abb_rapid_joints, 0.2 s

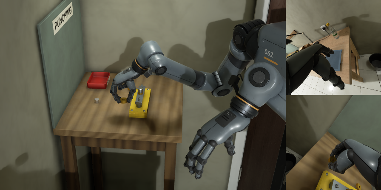R joints -7 27 13 127 11 -91 32, 457 -446 96, 0 0 -100, 85 -53 0, 20, tips 17 29 123, 25 65 124, 6 66 124, -13 42 57. L joints 41 62 -29 142 51 -101 69, 484 147 254, 0 0 -100, -100 0 0, 96, tips 17 13 122, 29 -106 123, 6 -107 125, -18 -107 121. Torso joints 676. Base. Camera 931 685 822, -38 -78 -50, -90 44 0
T_ROB_R: MoveAbsJ [-7.1,26.9,12.9,127.3,11.3,-90.7,31.6], vmax, fine, tool0;
T_ROB_R: g_MoveTo 19.8;
T_ROB_R: Set_thumb [16.9,29.1,122.8];
T_ROB_R: Set_index [25.1,64.8,124.4];
T_ROB_R: Set_middle [5.6,65.9,123.9];
T_ROB_R: Set_ring [-13.5,42.0,56.7];
T_ROB_L: MoveAbsJ [41.4,62.1,-29.5,142.2,51.4,-100.6,69.1], vmax, fine, tool0;
T_ROB_L: g_MoveTo 96.0;
T_ROB_L: Set_thumb [17.0,12.7,122.0];
T_ROB_L: Set_index [29.1,-106.0,123.5];
T_ROB_L: Set_middle [5.6,-106.9,124.6];
T_ROB_L: Set_ring [-18.0,-107.0,121.0];
Set_torso [675.8];
Set_base [0.0,0.0,0.0];

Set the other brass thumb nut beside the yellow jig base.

T_ROB_R: MoveAbsJ [-7.3,25.3,9.2,122.3,7.8,-84.5,33.0], vmax, fine, tool0;
T_ROB_R: g_MoveTo 4.4;
T_ROB_R: Set_thumb [20.4,56.1,112.8];
T_ROB_R: Set_index [24.1,50.9,120.4];
T_ROB_R: Set_middle [5.6,53.0,119.0];
T_ROB_R: Set_ring [-13.4,42.3,56.3];
T_ROB_L: MoveAbsJ [41.3,62.1,-29.4,142.4,51.5,-100.7,69.2], vmax, fine, tool0;
Set_base [-0.1,0.0,0.0];
